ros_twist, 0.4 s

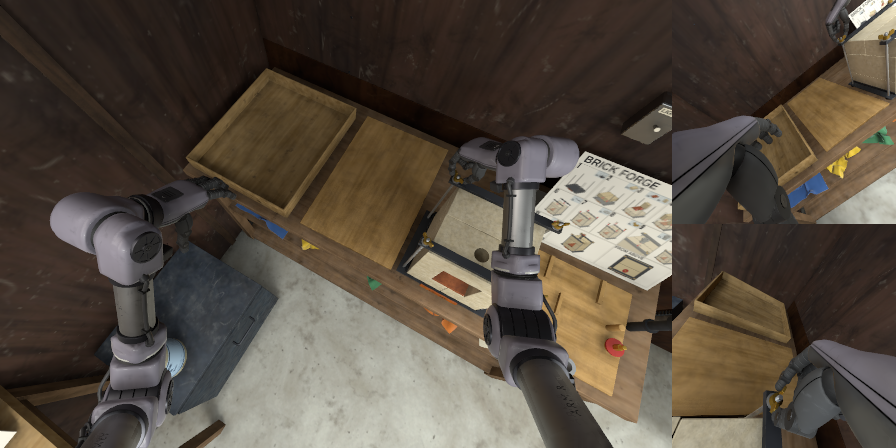R 604 -316 288, 0 0 -100, 84 54 0, 10, tips 11 29 124, 22 64 126, 5 43 75, -11 40 66, -27 38 60. L 450 271 361, 0 0 -100, -86 50 0, 96, tips 15 25 117, 27 -118 116, 5 -119 117, -17 -119 114, -42 -113 95. Base. Head 0 68. Camera 216 0 934, 37 0 -93, 0 -100 0

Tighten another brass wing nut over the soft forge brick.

right_twist: {linear: {x: -0.002, y: -0.002, z: 0.000}, angular: {x: 0.00, y: 0.01, z: -1.15}}
right_gripper: {position: 0.008}
right_thumb: {thumb_x: 0.008, thumb_y: 0.002, thumb_z: -0.001}
right_index: {index_x: 0.000, index_y: 0.000, index_z: 0.000}
right_middle: {middle_x: 0.000, middle_y: 0.000, middle_z: 0.000}
right_ring: {ring_x: 0.000, ring_y: 0.000, ring_z: 0.000}
right_little: {little_x: 0.000, little_y: 0.000, little_z: 0.000}
left_twist: {linear: {x: 0.000, y: 0.000, z: 0.000}, angular: {x: 0.00, y: 0.00, z: 0.00}}
left_gripper: {position: 0.096}
left_thumb: {thumb_x: 0.000, thumb_y: 0.000, thumb_z: 0.000}
left_index: {index_x: 0.000, index_y: 0.000, index_z: 0.000}
left_middle: {middle_x: 0.000, middle_y: 0.000, middle_z: 0.000}
left_ring: {ring_x: 0.000, ring_y: 0.000, ring_z: 0.000}
left_little: {little_x: 0.000, little_y: 0.000, little_z: 0.000}
cmd_vel: {linear: {x: 0.000, y: 0.000}, angular: {z: 0.000}}
head: {pan: 0.00, tilt: 0.00}
